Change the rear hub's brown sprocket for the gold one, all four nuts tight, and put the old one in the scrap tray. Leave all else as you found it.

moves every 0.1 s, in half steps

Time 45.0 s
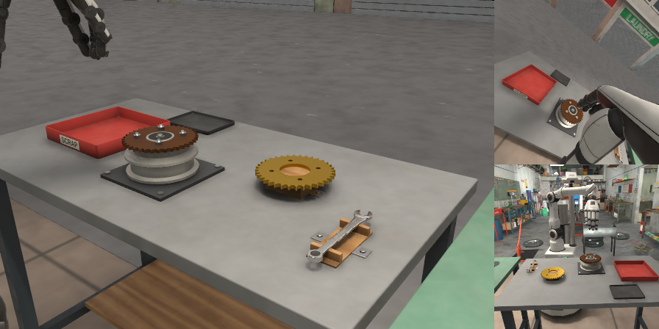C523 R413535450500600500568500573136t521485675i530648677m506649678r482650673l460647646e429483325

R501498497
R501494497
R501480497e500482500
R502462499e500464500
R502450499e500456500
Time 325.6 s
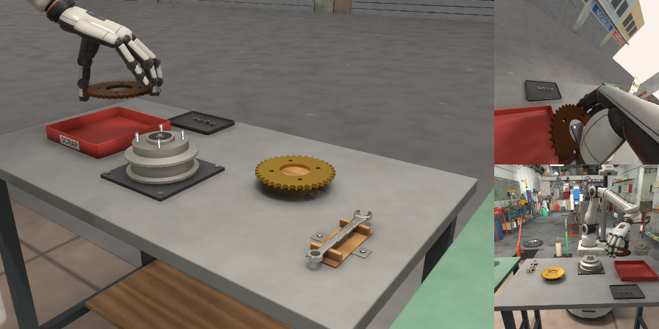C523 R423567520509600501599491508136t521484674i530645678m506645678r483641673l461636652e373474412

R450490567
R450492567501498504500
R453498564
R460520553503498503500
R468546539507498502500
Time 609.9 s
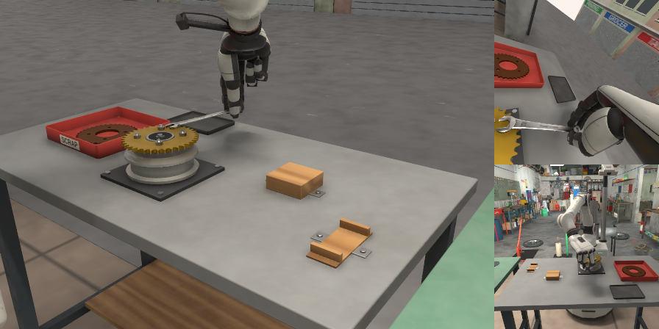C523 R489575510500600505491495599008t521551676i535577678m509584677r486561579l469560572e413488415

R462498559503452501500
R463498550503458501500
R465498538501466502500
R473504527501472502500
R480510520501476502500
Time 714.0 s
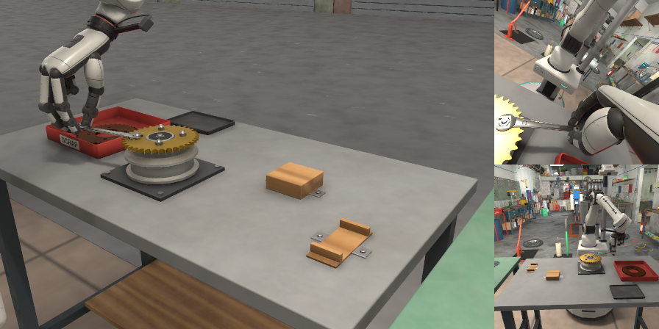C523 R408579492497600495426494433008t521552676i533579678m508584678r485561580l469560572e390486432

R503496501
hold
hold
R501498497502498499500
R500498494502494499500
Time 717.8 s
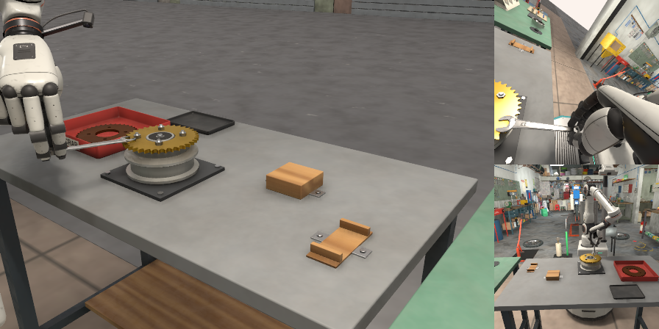C523 R413575447502600497537497407008t521549677i534577677m508582677r485561580l469560572e369470387

R570498447497442497500
R575498456499440496500
R576498464499442496500
R568498475499450496500
R558498483501458496500
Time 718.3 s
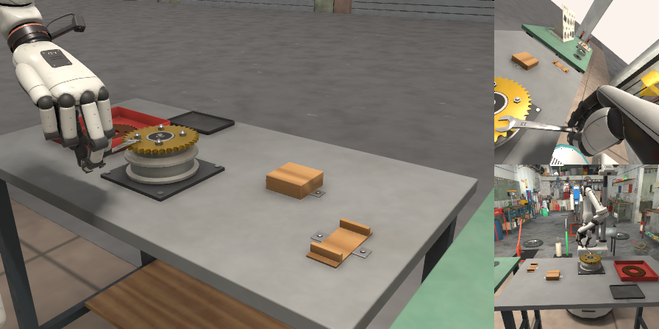C523 R432575437503600498579496439008t521549677i534577677m508582677r485561580l469560572e361472369

R549502489501466496500
R536506493501472496500
R518508498501484496500
R506508498
Rt502528490m500486493
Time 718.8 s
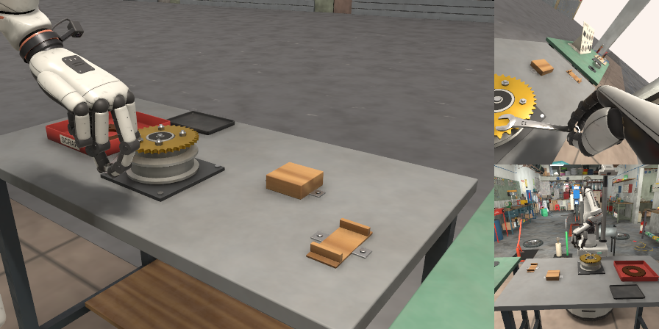C523 R440577435504600499590496456008t521549677i534577677m508582677r485561580l469560572e356473365

hold
hold
hold
hold
R501500502
hold
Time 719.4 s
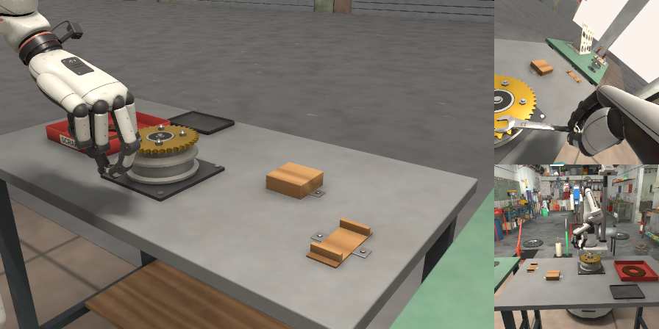C523 R440578435505600499590495456008t521550677i534577677m509582677r485561580l469560572e356473365

hold
hold
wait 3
R509500501500496500500
R518500502500492500500
R512500504
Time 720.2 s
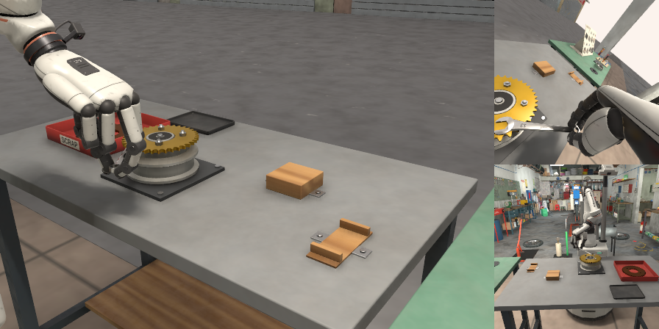C523 R443578436505600499591495459008t520550676i534576677m509583677r485561580l469560572e356473366

R505498507
R501498508
R500500506
R501500508500502500500
R505498509
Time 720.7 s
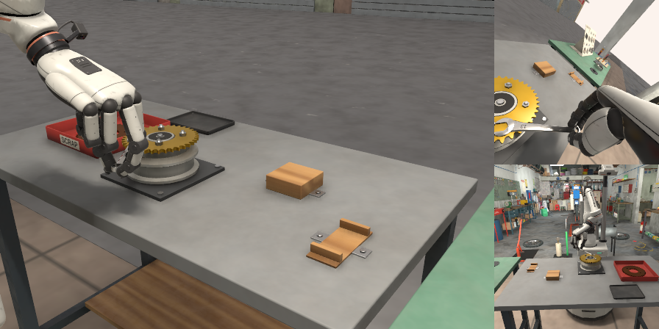C523 R443578437505600498591495458008t519550676i533577677m509584677r485561580l469560572e357472367

R512498509502498499500t505527490m499483492
R516498509502492499500
R520498510502486499500
R524496513502482499500
R524496515501480497500
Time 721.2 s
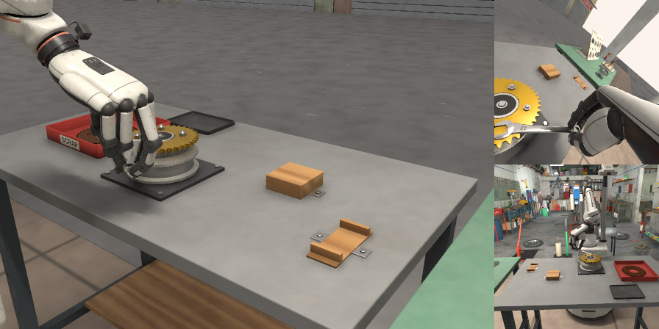C523 R448578437505600499595495468008t518551676i533577677m509584678r485561580l469560572e356472368

R524496515501480497500t507526491
R521498516502480499500
R514496516502482499500
R507496514t506528489i497488495m499484493
R499496515
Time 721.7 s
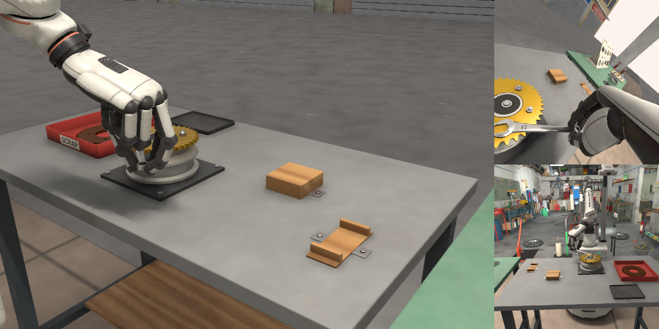C523 R453578438505600499598495481008t518551676i533577677m508585678r485561580l469560572e355473369

R495498515
hold
hold
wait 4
R498498507
R499498503502500499500
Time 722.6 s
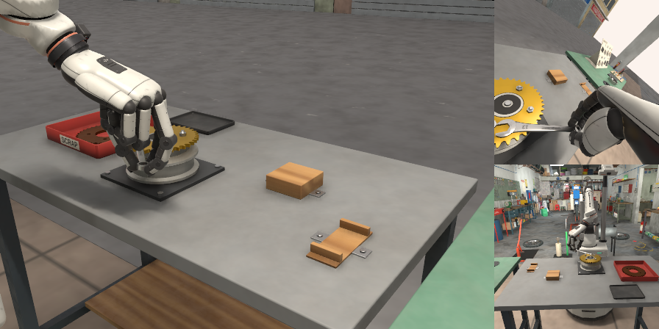C523 R452578439506600499598494480008t517553675i533578678m507586679r485561580l469560572e355473369

R494498496502504499500
R487498492502510499500
R478498491500516500500
R471500489501522502500
R466500489501524502500
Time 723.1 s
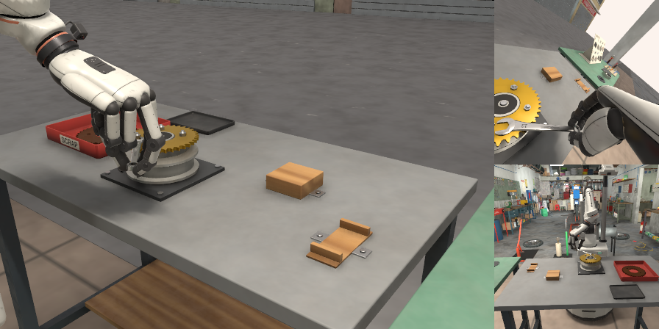C523 R448577437506600500595494469008t519552675i534578678m508585678r485561580l469560572e354473366

R464500490500522500500
R477500496498512501500
R493500498499504503500t504527490m500485494
hold
hold
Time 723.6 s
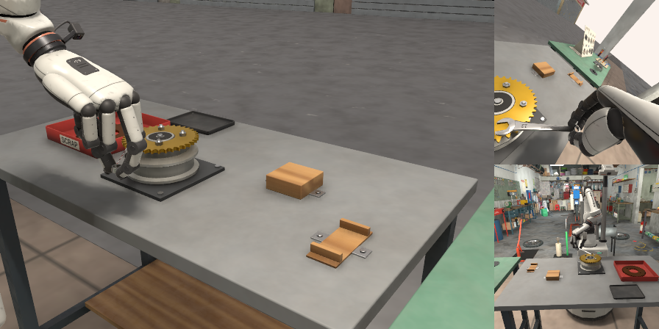C523 R443577435506600499591494459008t519552676i533578678m508585678r485561580l469560572e356473365

hold
R500500500501500502500
hold
hold
hold
R501498502500502500500
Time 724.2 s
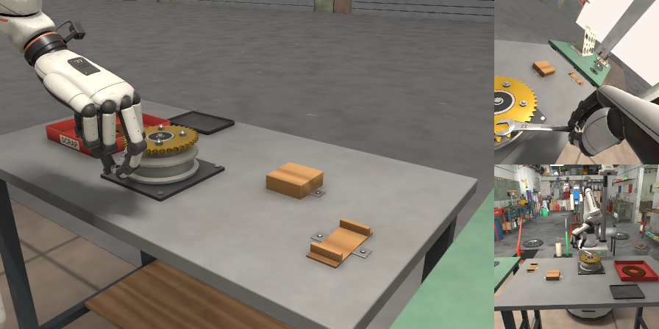C523 R443578435505600499591495459008t519552676i533578678m508585678r485561580l469560572e356473366

R502498506500506500500
Rt503527490
hold
hold
R500500500
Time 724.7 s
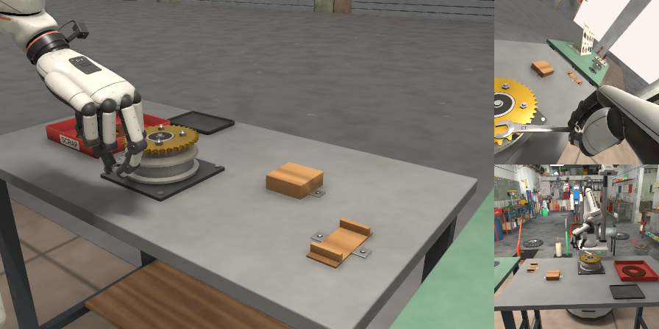C523 R443577436505600499590495457008t518552676i533578678m508585679r485561580l469560572e357473367

hold
hold
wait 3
R502498499502504499500
R502498499502508499500
R500500500500506500500
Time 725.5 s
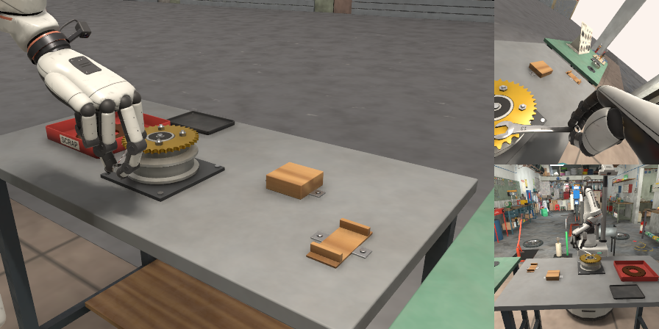C523 R443577436505600499589495454008t518552676i533578678m508585679r485561580l469560572e357472368

R500500500
hold
hold
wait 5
R499500503501500496500
R498500505500500489500
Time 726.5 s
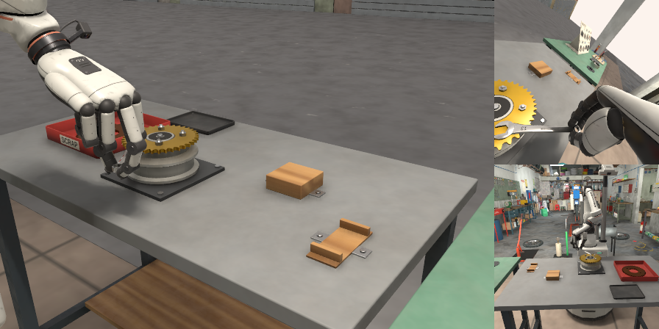C523 R443578437507600499588494453008t518552676i533578678m508585679r485561580l469560572e358472368

R498498507
R498498507
R502500506t503528489i498488495
R505500502500502500500
R511498502500498500500
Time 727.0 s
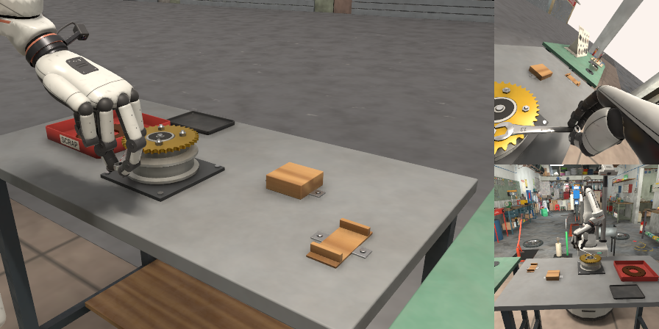C523 R443578438510599499588490453008t518552676i534577677m508585679r485561580l469560572e360472369

R516498503502492499500
R520498501502486499500
R522498503500484500500
R523498504500482500500
R524500506502480499500
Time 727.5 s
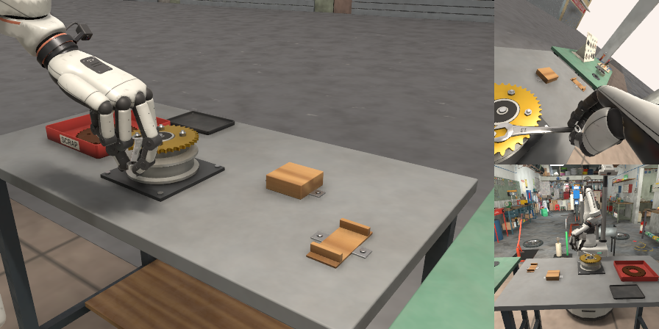C523 R449578439510600500593491464008t517552675i534577677m508585679r485561580l469560572e358472369

R521498505502480499500
R514498503501484497500
R506498504501492497500
hold
R498498501
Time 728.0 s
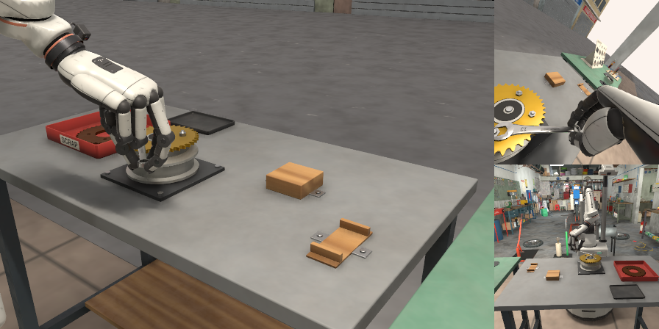C523 R452577441510599501596490475008t518552675i534577677m508585679r485561580l469560572e356472369

hold
hold
R500500500
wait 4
R497498503
R494498506t505528489m500484493
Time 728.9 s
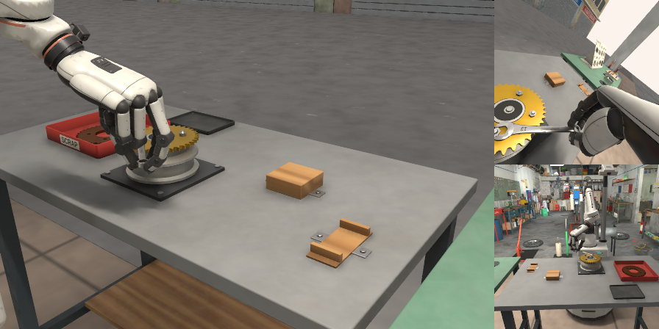C523 R452577441510599501596490475008t518552675i535577677m508585679r485561580l469560572e356472369

R493502509
R493504509
R486502503500508500500
R475498496501520502500
R464498496501530502500
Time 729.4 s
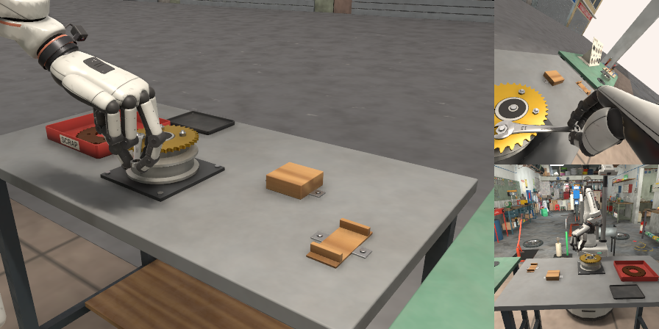C523 R448578442511599501594490468008t518553675i535578677m508585679r485561580l469560572e358472369

R455500499501536502500
R448500502499540503500
R444500505499542503500
R446502509499538504500t504525490i496486495m500481492
R452502509499534504500
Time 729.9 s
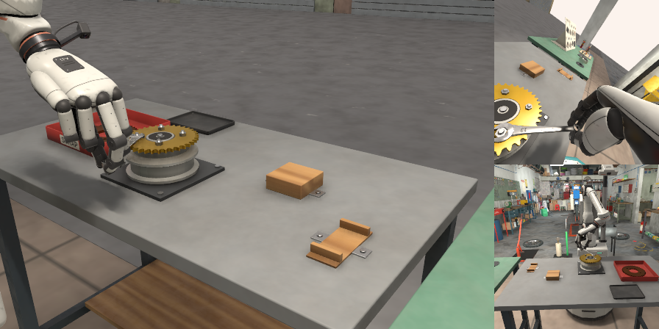C523 R437578442511599497578489439007t518554675i535579678m508587679r485561580l469560572e365470376

R461500510501528504500
R468500512501524504500
R472500510501520504500
R476500511501516504500
hold
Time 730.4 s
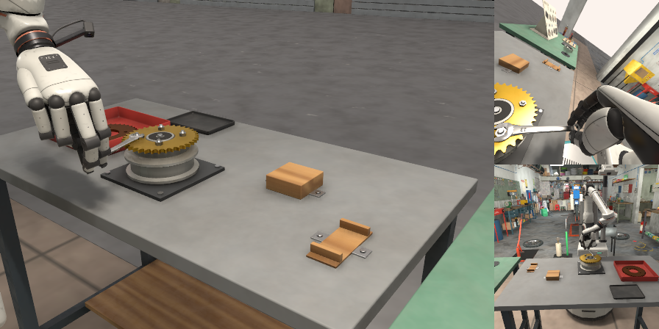C523 R428578444510599495561490422007t519555675i535580678m509587680r485561580l469560572e368470384

R491498505
hold
hold
R491498505501504502500
R488498507501508502500
